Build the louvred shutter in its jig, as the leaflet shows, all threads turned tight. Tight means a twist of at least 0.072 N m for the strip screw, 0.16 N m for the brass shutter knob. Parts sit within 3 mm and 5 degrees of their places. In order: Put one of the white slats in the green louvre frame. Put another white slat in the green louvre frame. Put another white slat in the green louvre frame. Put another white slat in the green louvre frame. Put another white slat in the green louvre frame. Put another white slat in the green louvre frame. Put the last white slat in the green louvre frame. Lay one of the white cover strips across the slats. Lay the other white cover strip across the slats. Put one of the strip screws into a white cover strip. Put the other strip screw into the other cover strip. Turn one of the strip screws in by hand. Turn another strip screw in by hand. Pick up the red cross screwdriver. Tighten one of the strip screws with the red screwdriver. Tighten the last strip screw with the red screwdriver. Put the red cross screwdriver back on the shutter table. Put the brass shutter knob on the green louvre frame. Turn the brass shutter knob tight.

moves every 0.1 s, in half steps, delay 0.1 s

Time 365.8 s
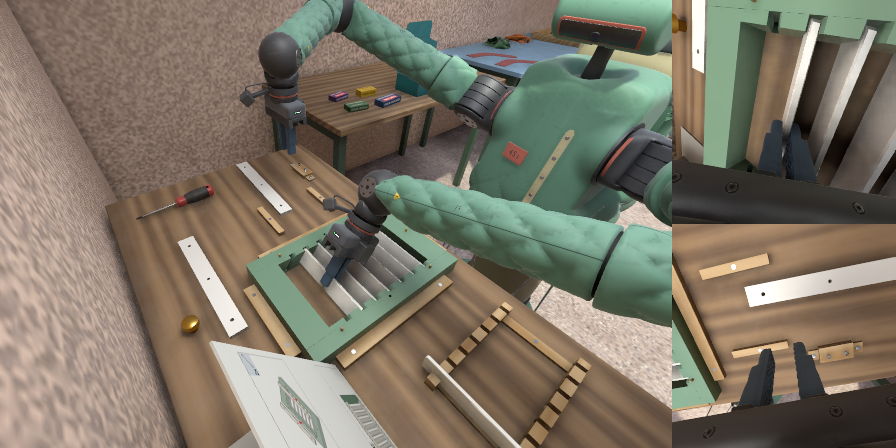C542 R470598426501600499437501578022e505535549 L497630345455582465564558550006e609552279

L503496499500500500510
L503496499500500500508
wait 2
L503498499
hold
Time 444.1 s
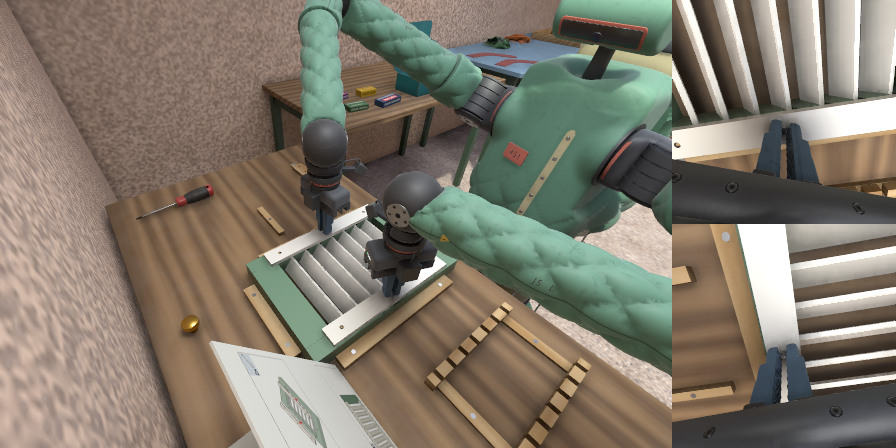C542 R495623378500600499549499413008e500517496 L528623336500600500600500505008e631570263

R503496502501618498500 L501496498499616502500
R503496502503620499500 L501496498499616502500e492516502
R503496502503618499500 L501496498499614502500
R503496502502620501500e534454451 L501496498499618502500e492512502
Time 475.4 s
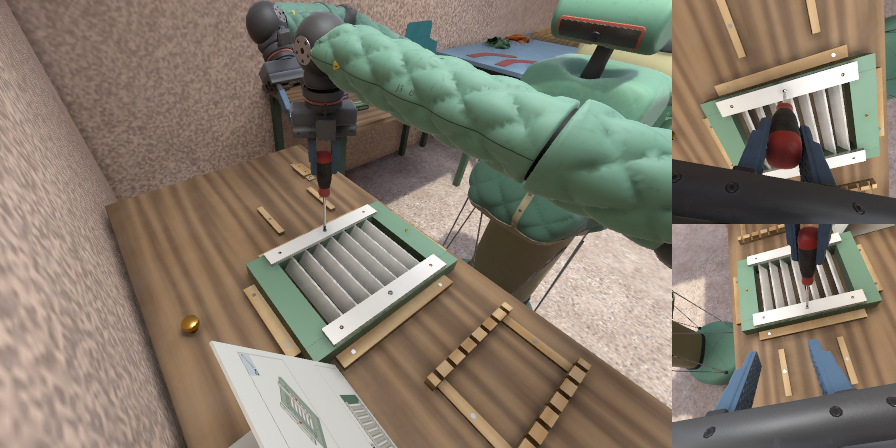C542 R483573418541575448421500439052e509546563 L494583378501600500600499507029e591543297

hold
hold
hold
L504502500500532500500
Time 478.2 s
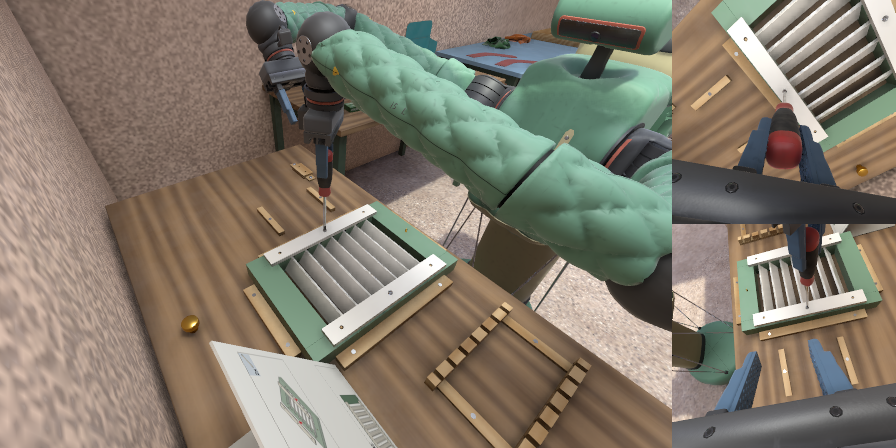C542 R483573418541575448421500439052e509546563 L495583379500600500478500402029e587555296

L504502500501544498500
L506502499501582498500e487524506
L506502499501566498500
hold
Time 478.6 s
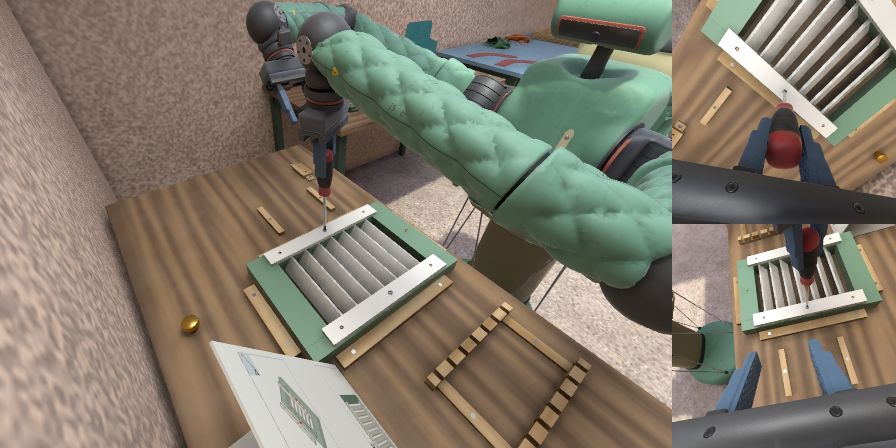C542 R483573418541575448421500439052e509546563 L495583379500600500447500415029e586557296

hold
hold
L503500499501498498500
L503500499501494498500
L504496500
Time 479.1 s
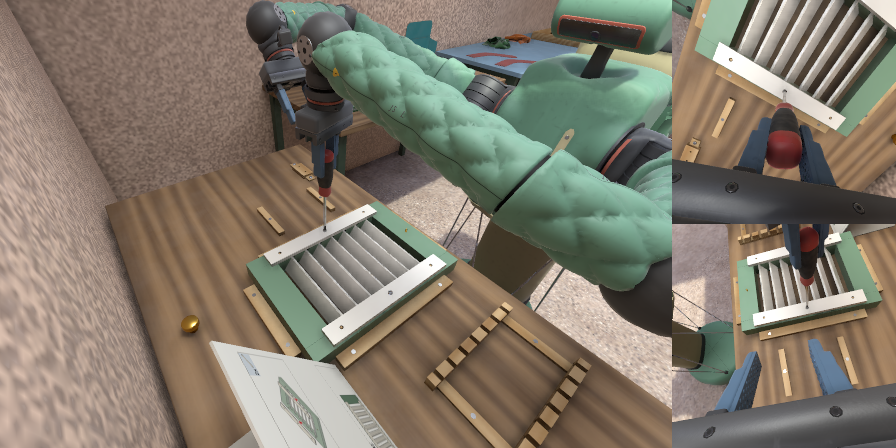C542 R483573418541575448421500439052e509546563 L495583379500600500444500417029e586558296

L504490500500490500500
L504490500500456500500
L504492498500418500500e497486508
L504496498500396500500e500478507
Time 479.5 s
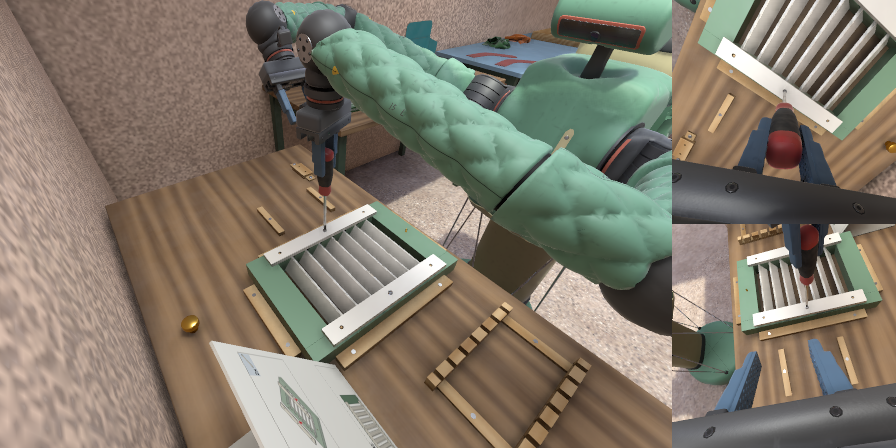C542 R483573418541575448421500439052e509546563 L495582379500600500463500407029e587556296

L504494498500392500500
L503494499500394500500
L501496498500392500500e496484509
L501496498500390500500
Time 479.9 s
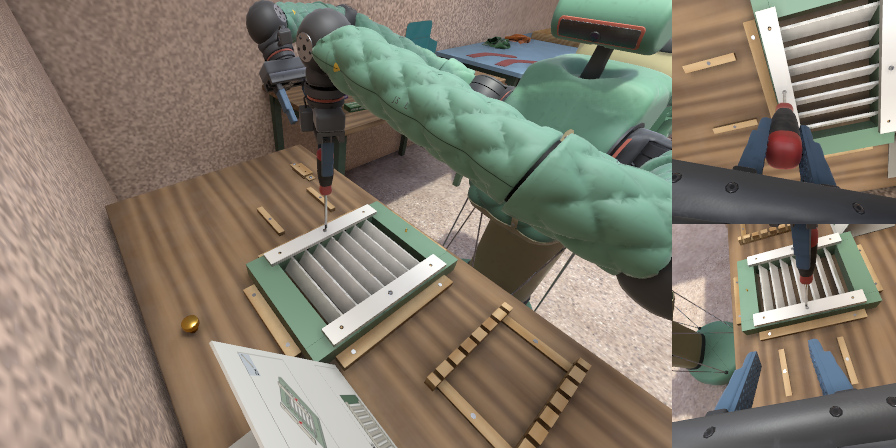C542 R483573418541575448421500439052e509546563 L495582379500600500538500407029e588551296

L504494498500392500500e503476507
L504496498500392500500
L504494498500390500500e502476508
L504496498500392500500
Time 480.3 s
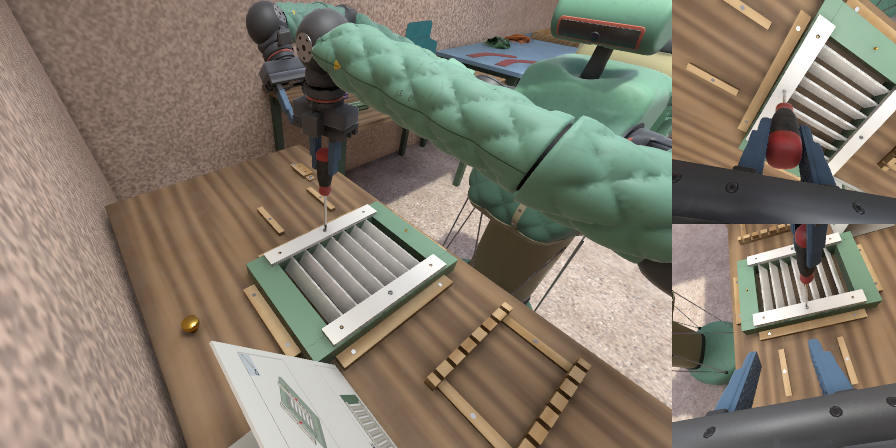C542 R483573418541575448421500439052e509546563 L495581378500600500592500460029e590545297

L501494498500392500500e500474512
L503496499500392500500
L503494499500392500500e499476513
L504496498500390500500
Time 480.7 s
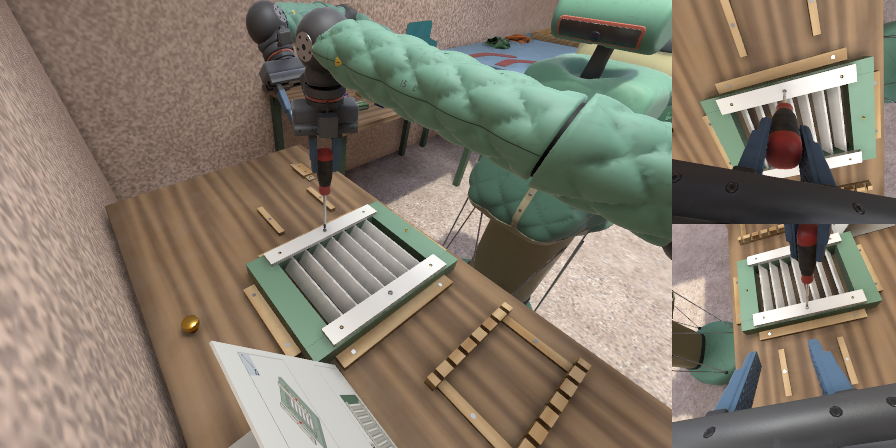C542 R483573418541575448421500439052e509546563 L495581378500600500596500526029e592540297

L504496498500400500500e500474514
L503500499500434500500
L503504499500472500500
L503508499
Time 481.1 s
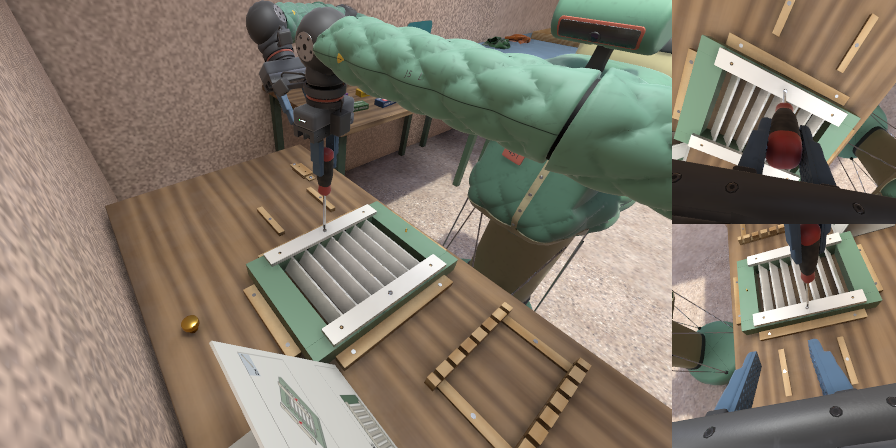C542 R483573418541575448421500439052e509546563 L495581378500600500560500580029e594534299

L503508499500506500500
L503504499499532502500
L503502499499558502500e483528501
L501502498500574500500
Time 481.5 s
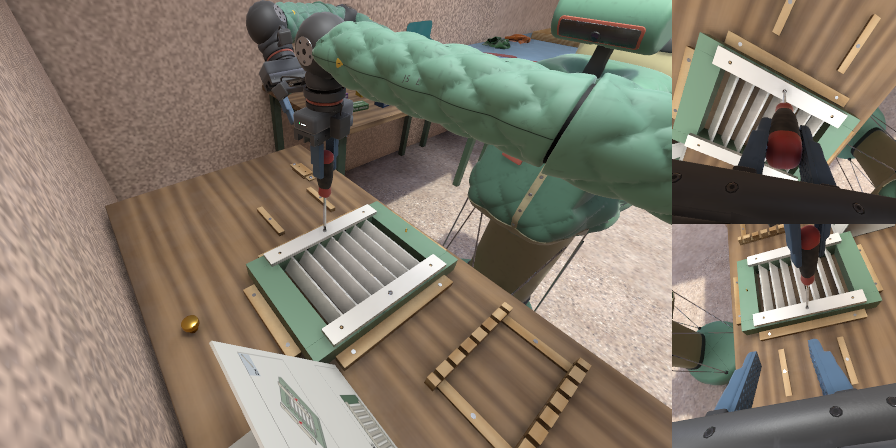C542 R483573418541575448421500439052e509546563 L495583378500600500568500573029e593536298

L500502500500574500500e482532502
L503502499500548500500
L503502499
hold
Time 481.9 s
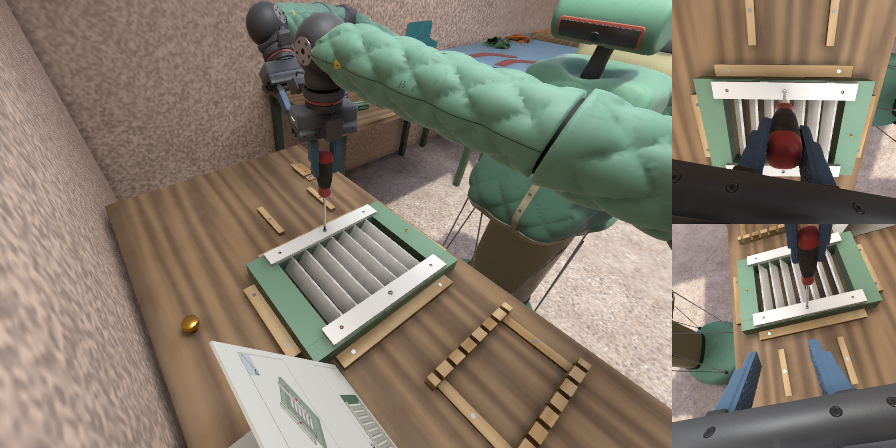C542 R483573418541575448421500439052e509547563 L495583378501600500591499541029e592539298

hold
L503502499502532501500
L503502499502562501500e484528502
L502502501502574501500
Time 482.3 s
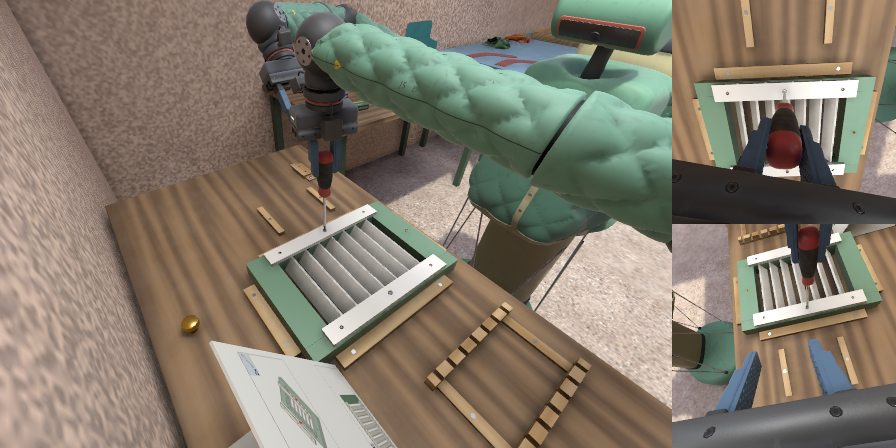C542 R483573418541575448421500439052e509547563 L495583378500600500595500532029e592540298

L502502501500572500500
L502502501500548500500
hold
L503502499502504501500
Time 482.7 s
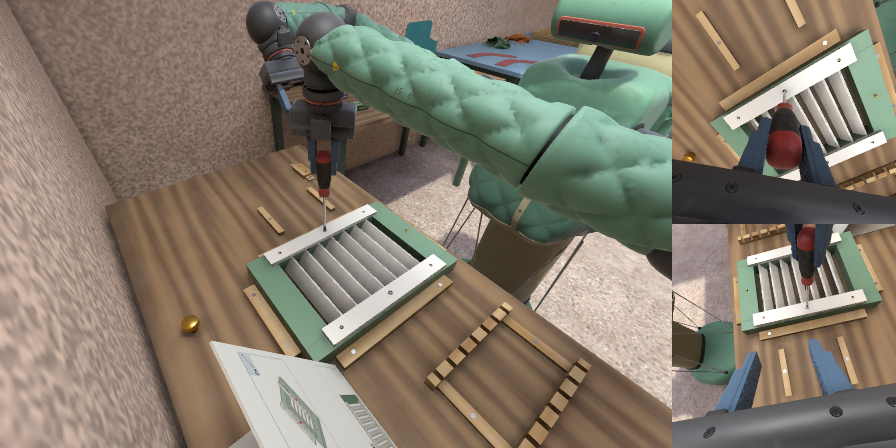C542 R483573418541575448421500439052e509547563 L494583378501600499599499486029e590544297

hold
L503502499502506501500
L503502499502532501500e492514502
L503502499502560501500
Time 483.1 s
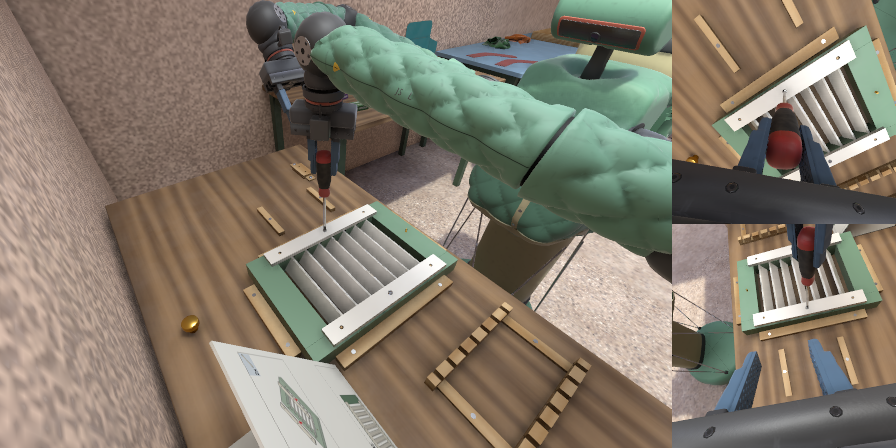C542 R483573418541575448421500439052e509547563 L494583378500600500598500482029e590545297

L502502501502574501500
L503502502500574500500e486528503
L503502502502546501500
L503502499502520501500
